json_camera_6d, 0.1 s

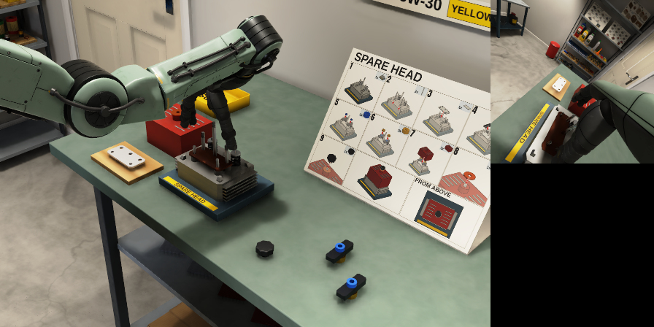R -76 -69 1306, 0 85 53, -69 -38 61, 115, tips 19 -13 147, 30 125 149, 8 126 149, -14 48 80. Base. Camera 785, 0 -85 -53
{"arm": {"position": [-0.076, -0.069, 1.306], "rotation": [-0.725, 0.362, -0.586, -0.689, -0.384, 0.614], "gripper": 0.115, "thumb": [0.019, -0.013, 0.147], "index": [0.030, 0.125, 0.149], "middle": [0.008, 0.126, 0.149], "ring": [-0.014, 0.048, 0.080]}, "base": [0.000, 0.000, 0.000]}

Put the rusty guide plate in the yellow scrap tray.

{"arm": {"position": [-0.076, -0.036, 1.326], "rotation": [-0.725, 0.365, -0.584, -0.689, -0.385, 0.615], "gripper": 0.106, "thumb": [0.019, -0.004, 0.148], "index": [0.030, 0.116, 0.150], "middle": [0.008, 0.120, 0.149], "ring": [-0.013, 0.048, 0.080]}, "base": [0.000, 0.000, 0.000]}
